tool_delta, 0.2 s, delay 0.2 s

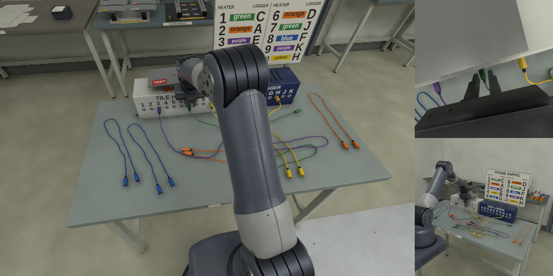R -64 566 656, -5 95 32, 99 0 15, 21. Base. Head -9 50. Camera 648, 1 77 64, 100 -1 0

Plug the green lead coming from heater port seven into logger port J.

R497601481493501526505 B500500500
